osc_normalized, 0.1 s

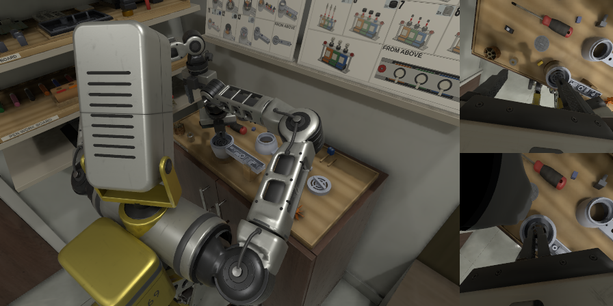R 445 137 124, 27 22 -94, 64 -77 0, 6. L 476 222 201, 0 0 -100, 0 -100 0, 110. Base. Camera -106 -347 683, 57 47 -67, 57 -82 -9

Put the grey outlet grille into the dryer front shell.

[0.004, -0.004, -0.020, 0.000, 0.000, 0.000, 0.99, 0.000, 0.000, 0.000, 0.000, 0.000, 0.000, -1.00, 0.000, 0.000, 0.000]
